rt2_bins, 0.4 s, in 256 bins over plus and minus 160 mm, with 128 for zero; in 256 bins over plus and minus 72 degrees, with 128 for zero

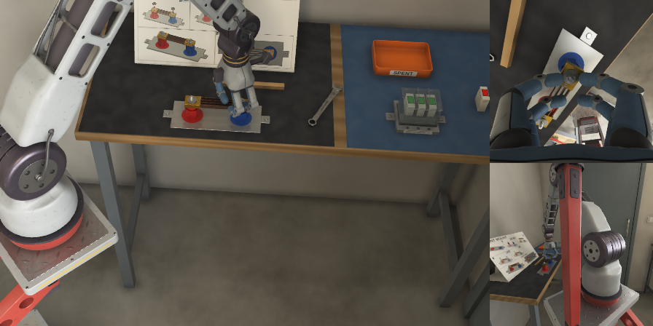R 781 17 910, 0 -1 -100, -19 -98 0, 20, tips 19 -18 131, 18 18 131, -18 16 130, -18 -16 130. Base. Camera 66 -836 2095, 41 46 -78, 77 -63 3

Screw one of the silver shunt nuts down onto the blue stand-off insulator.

0 132 118 128 128 128 211 217 128 128 128 128 128 128 128 128 128 128 128 128 128 128 128
